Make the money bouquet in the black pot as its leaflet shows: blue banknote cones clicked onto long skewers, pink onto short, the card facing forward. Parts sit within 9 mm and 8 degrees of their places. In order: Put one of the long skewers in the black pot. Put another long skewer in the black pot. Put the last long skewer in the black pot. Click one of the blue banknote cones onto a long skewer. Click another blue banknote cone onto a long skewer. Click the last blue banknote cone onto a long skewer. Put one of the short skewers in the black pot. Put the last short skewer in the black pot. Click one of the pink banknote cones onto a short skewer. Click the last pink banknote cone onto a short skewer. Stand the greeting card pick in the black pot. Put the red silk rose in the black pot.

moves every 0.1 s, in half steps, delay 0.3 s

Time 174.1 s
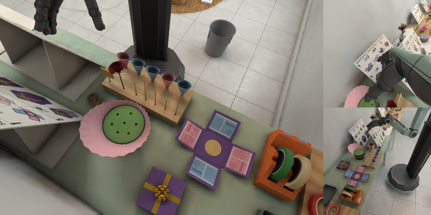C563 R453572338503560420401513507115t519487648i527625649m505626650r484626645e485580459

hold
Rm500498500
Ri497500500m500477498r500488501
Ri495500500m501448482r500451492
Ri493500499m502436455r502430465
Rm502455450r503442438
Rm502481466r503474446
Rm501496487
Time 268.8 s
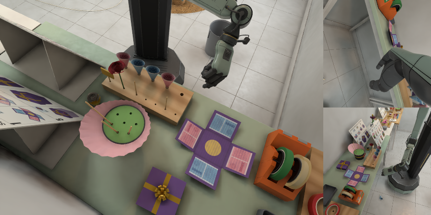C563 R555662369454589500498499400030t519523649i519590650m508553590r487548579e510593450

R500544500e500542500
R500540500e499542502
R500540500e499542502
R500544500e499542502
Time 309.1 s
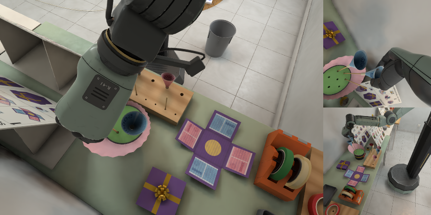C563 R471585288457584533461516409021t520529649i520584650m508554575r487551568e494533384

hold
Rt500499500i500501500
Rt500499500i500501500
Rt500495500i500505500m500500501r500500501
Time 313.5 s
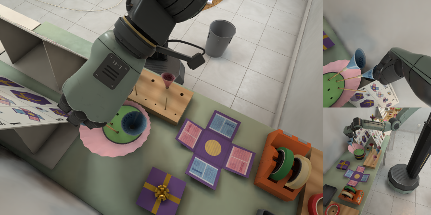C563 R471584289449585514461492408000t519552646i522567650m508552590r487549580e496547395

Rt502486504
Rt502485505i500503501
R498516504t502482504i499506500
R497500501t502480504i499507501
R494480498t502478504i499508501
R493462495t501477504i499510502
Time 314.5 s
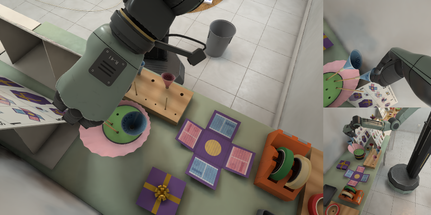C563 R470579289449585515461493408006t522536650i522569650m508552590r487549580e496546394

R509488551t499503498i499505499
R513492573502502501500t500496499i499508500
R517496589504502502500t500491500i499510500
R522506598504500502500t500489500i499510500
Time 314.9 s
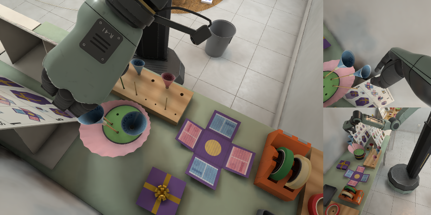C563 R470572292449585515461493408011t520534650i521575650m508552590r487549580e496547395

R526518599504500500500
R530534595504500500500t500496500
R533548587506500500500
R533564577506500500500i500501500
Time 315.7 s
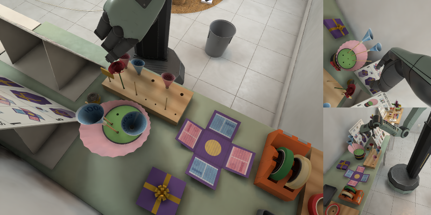C563 R481581330449584517463495407029t519522649i519589650m508552590r487549580e497569424

R534580559
R530572558503498499500
R526562552
R523548540503500497500
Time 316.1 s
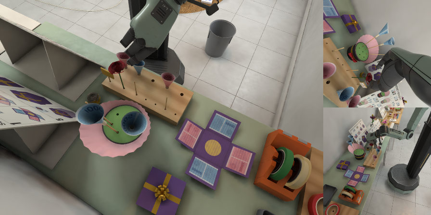C563 R489599343448584517464497407030t520522649i520590650m508552590r487549580e496575440

R515534528
R507518514
hold
R500500500
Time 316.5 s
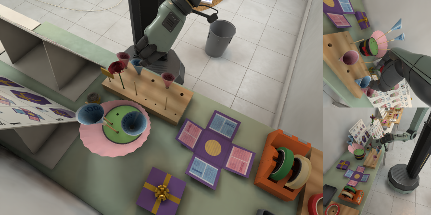C563 R495613355449584518465499406030t520522649i520590650m508552590r487549580e494578450

hold
R499502502
R492520503
R484540507
R479550509
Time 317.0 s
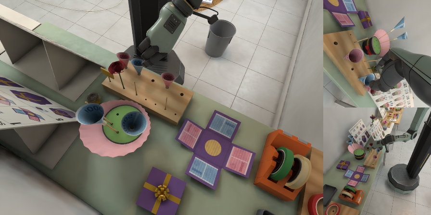C563 R496615357449584519465500406030t520522649i520590650m508552590r487549580e494578451

R478548511
R476540510
R474530511500500500500
R476520510
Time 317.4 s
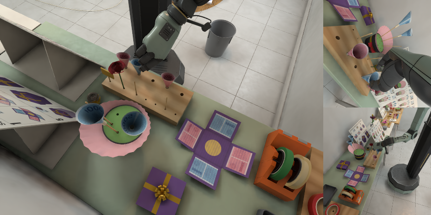C563 R492624358449584519465500406030t520522649i520590650m508552590r487549580e492579454

R482514508
R490508504
R496502500
hold
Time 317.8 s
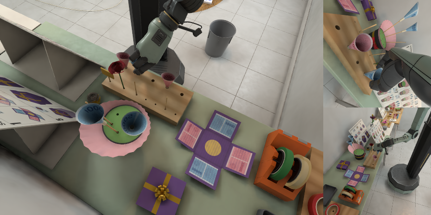C563 R487630360449584519465500406030t520522649i520590650m508552590r487549580e490580458

Rt500503500i500498500
Rt500506500i500495500
Ri500495500
Rt500505500i500495500
Rt500505500i501494500
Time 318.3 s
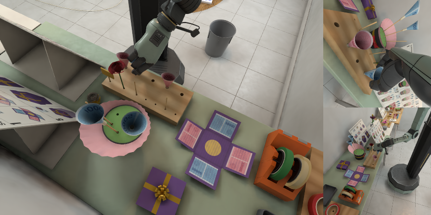C563 R486630361449584519465500406029t520523649i520590650m508552590r487549580e489580459

Rt500502499i500497499
Rt500506498i501493498m500500497r500500497
Rm500499496r500500496
Rt500507499
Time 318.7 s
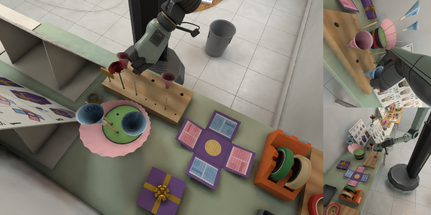C563 R486630361449584519465500406021t520528649i520585651m508552590r487549580e489580459

Rm500500496r500500497
Rm500500496r500500497
Ri501493499m500500496r500500497
Rt501507499m500500496r500500497
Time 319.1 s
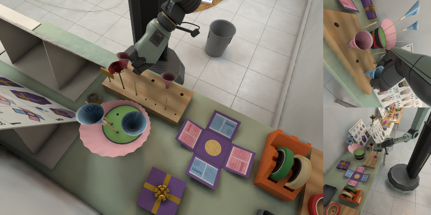C563 R486630360449584519465500406020t520529648i520584650m508551586r487549576e489580459

R500496500m500500496r500501497
R500480500m500500497r500501497
R500462500m500501497r500501497
R505452493
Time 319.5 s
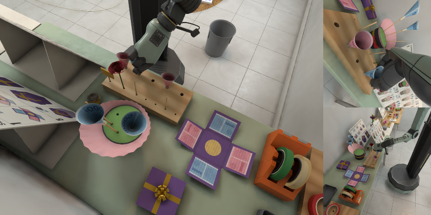C563 R486630361449584519465500406020t520529649i520584650m508552580r487549572e489580459

R509450482501500498500m500502498r500501498
R513440469500500496500
R511430457500502494500
R501424444500502494500
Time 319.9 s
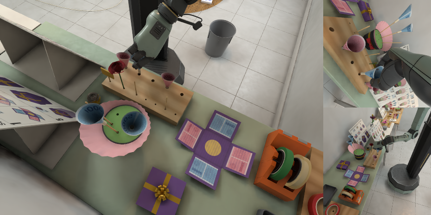C563 R487622359450584519465500406020t520529649i520584650m508553577r487550569e490580458

R490422435499502491500
R473428430499502491500
R459438427499502491500
R445450428499502491500
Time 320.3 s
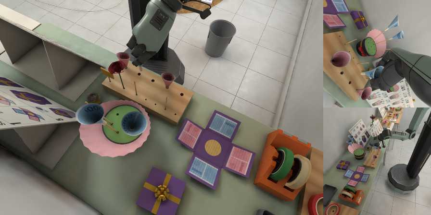C563 R488606349454587519464502407021t520529649i520584650m508554576r487551568e493578447

R435458428497500492500
R429464430497500492500
R427466431498500490500
R427464431498502490500
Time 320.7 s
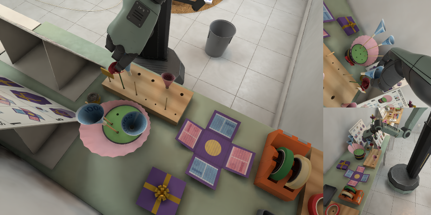C563 R479594333461590520463504407021t520529649i520584650m508554576r487551568e493572431

R429464432498502490500
R435464438495500491500
R442466448495500491500
R456470460497502492500
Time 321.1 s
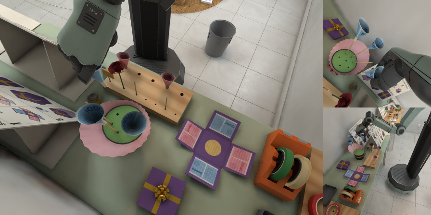C563 R463586317468593520462506408021t520529649i520584650m508554576r487551568e487565416

R470478473498502495500
R486488488
R497496497
hold
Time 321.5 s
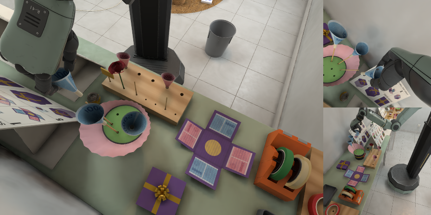C563 R452579306474595519462508408021t520529649i520584650m508554576r487551568e480557404

hold
R510510496499500497500
R518518492500500496500
R518520494
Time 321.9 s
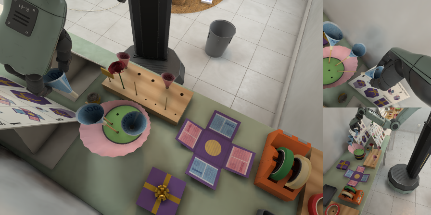C563 R451578305474595518462507408021t520529649i520584650m508554576r487551568e479555403

R512516496
R507516499
R504516500
R504518500
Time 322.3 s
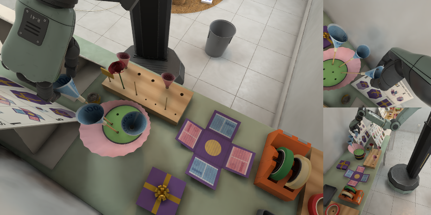C563 R454582304476595518462508408021t520529649i520584650m508554576r487551568e480556403

R504518500
hold
R502502501
hold
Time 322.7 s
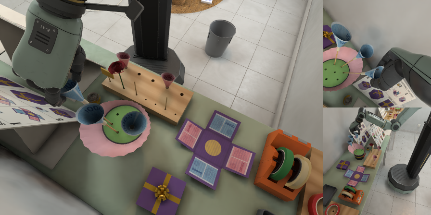C563 R455585304476595518462508408021t520529649i520584650m508554576r487551568e481556404

hold
Rt500505499i500495499r500501500
Rt500502500i500498500
Rt500499500i500501500r500499500
Rr500499500
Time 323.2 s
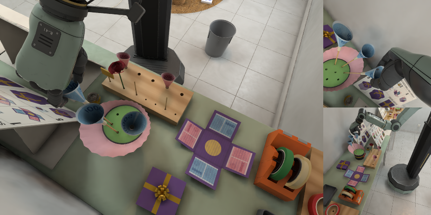C563 R455586304476595518462508408021t520529649i520584650m508554576r487551568e481557404

Rt500499500i500501500
Rt500499500i500501500
Rt500497500i500503500
Rt500496500i500503500
Rm500499504r500499504
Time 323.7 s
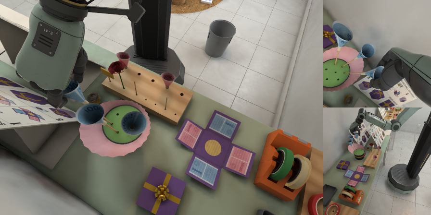C563 R455586304476595518462508408024t520527649i520586650m508554576r487551568e481557404

Rm500498508r500499506
R503500499t500499500m500498509r500498508
R513490495m500500507r500499507
R522480489t500503500i500499500m499501506r500499506
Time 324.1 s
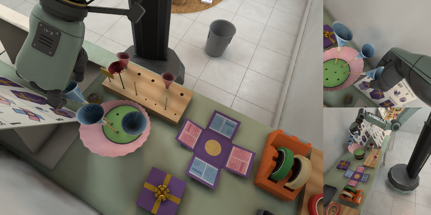C563 R455586304476595518462508408028t520524649i520589650m508554577r487550568e481557404

R522474489t500505500i500495500
R515472491t500505500r500500502
R504472495498500499500t500505500i500495500m500500501
R498472499t500504500i500495500
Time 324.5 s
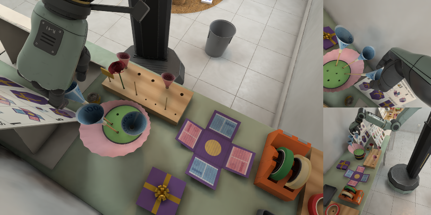C563 R458584303476595518462508408028t520523649i520589650m508552587r487548578e482556403

R490478502496502500500t500504500i500495500
R486482507492502503500t499504500i500495500
R483490510494502504500t500504500i501495500
R483496510494502504500t500504500i501495500
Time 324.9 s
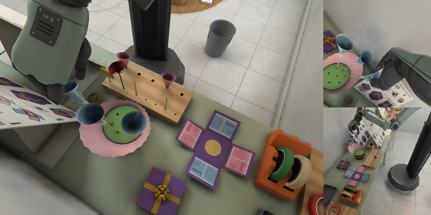C563 R460578302476596517462507408019t520530649i520583650m508552589r487548580e483554400

R482498508492502503500t500504500i500495500
R484498508492502503500t500504500i500495500
R485500509492502503500t500504500i500495500
R485502509492502503500t500505500i501495500
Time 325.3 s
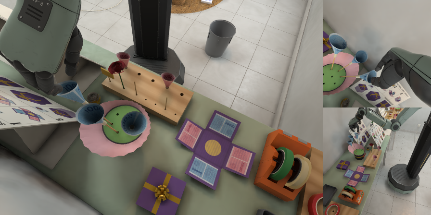C563 R456575303474596512461501408011t520535649i521577650m508552589r487548580e482556403

R489502506494504504500t500505500i501495500
R494506504494504504500t500505500
R497506503495502502500t500504499i500495499
R497508503495500502500t501514495i502485495m500500497r500501497
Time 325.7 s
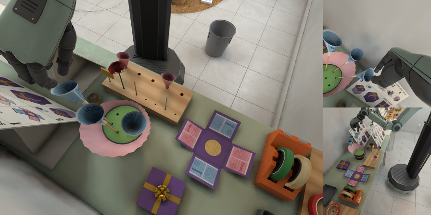C563 R452575305472596507459494409003t520540649i521571650m508552589r487548580e481559407

R498508504494502504500t500501500i500499500m501500500r499500500
R498508504495502502500t500507498i501494498m500500499r500500498
R499506502495502502500t500501500i500501500m500500496r500500496
R499510502495502502500t500498501i500504501m500500501r500500501
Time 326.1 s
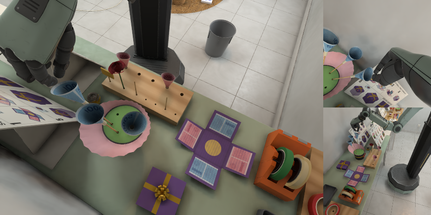C563 R451577305470595503458490410000t520547647i522563649m508552589r487549579e481561410

R504518500
R509524499
R511526500
R509524499
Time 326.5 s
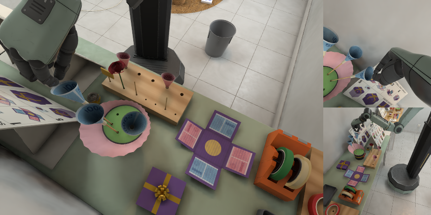C563 R451578306469595500456485411000t520547648i522565650m508552586r486549576e482563413

R509520499
R509522499i499500500
R509526499t500496501
R509526499
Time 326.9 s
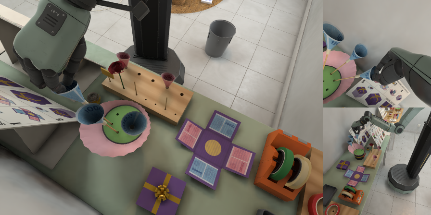C563 R453583305468595499456485411000t520546648i522567650m508552589r486548580e483565415

Rt500492502
R506520500t501490503
Rt501488503i499502500
Rt501487503
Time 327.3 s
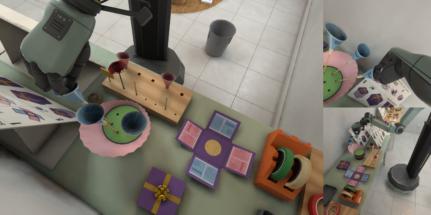C563 R454586305468595498456484412000t519552647i522567650m508552589r486548580e484565415

Rt502485504
Rt502483504
R502516501t502479504i499506501
R499502502t502477504i499507501
R493482501t502476504i499509501
R488464502t500475504i498511502
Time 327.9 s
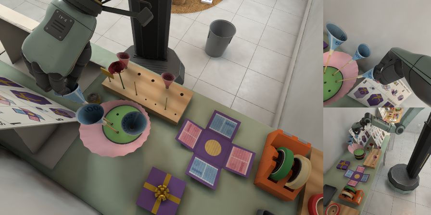C563 R454586305468595498456483412000t519552647i522566650m508552589r486548580e484565416

R488454504i498511503
R488456504501498503500t498504499i500499500r500500499
R490464502501494503500t499519496i502488496m500500498r500500498
R495476502501488503500t500517497i502491497m500500499r500500499
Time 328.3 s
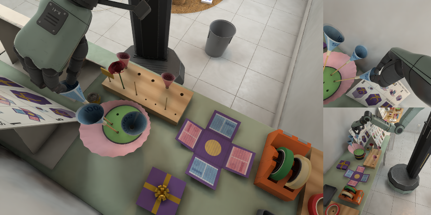C563 R453581305468595499456484411005t522537649i522568649m508552589r486548580e483564414

R501484503500482504500t500505499i500501500
R510488506500476506500t499496501i498508502m500500501r500500502
R517490511499472508500
R527494518499468508500i499504501
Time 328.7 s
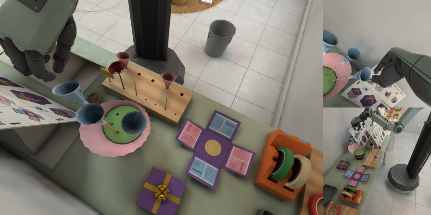C563 R451574306467594498461484409000t520544647i523564648m508552588r486548578e482563413

R539498520499466508500
R551504523499466508500
R560508527498466510500
R571510532496464509500
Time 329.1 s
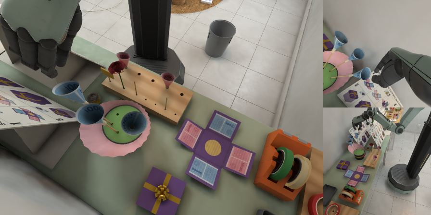C563 R455571308463592490482482403003t519540648i521572650m508553589r486548580e482567418

R577514534497466507500
R585518535496466509500
R589524537496466509500
R589532537496466509500
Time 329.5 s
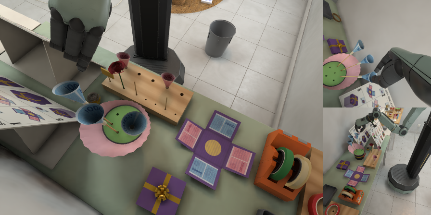C563 R468572314460589477510480403003t519540648i521572650m508553589r486548580e484572429

R583538534496466509500
R576544531497466507500
R568552528497464507500
R559562524497464507500
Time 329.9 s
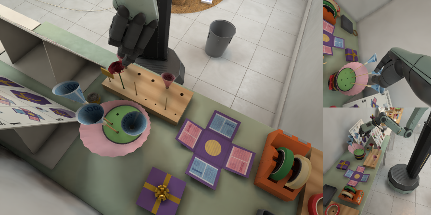C563 R487577321461585464537478409003t519540648i521572650m508553589r486548580e487577442

R554570522497466507500
R546576519496466509500
R539582516496466509500
R528582511497468507500
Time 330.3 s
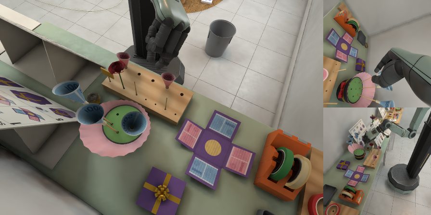C563 R503588327466581452561480423003t519540648i521572650m508553589r486548580e487579454

R520578508498470506500
R514564503498478504500
R507548503498484504500
R502526501
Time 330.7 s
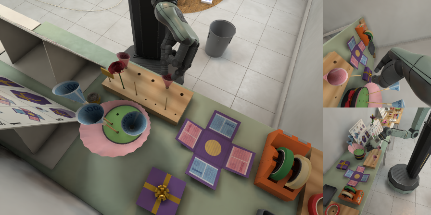C563 R512605331473577442579483441003t519540648i521572650m508553589r486548580e486580462

R500508500
hold
hold
R500504496502508501500
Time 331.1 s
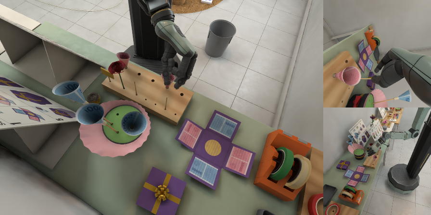C563 R514616331479575438587485452003t519540648i521572650m508553589r486548580e486580463

R501508492502518501500
R503512488500526500500
R502512486500532500500
R502512484500534500500
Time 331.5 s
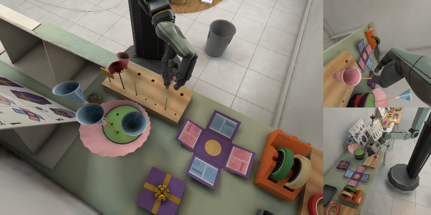C563 R514616330476576440584486448003t519540648i521572650m508553589r486548580e486580462

R502512484500534500500
R502512486500532500500
R500512485500528500500
R495514485500524500500
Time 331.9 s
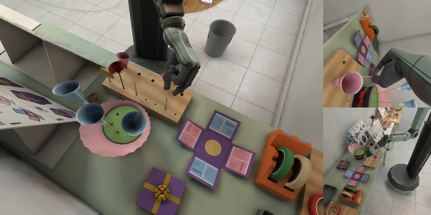C563 R514619327463576447569486430003t519540648i521572650m508553589r486548580e487580460

R493516486499520502500
R491518490499514502500
R490516492500510500500
R493508495498506499500
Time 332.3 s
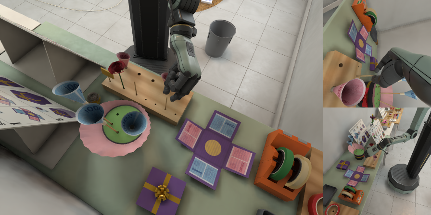C563 R513622324453577456553486417003t519540648i521572650m508553589r486548580e490579454

hold
R500502500
R500500500
hold
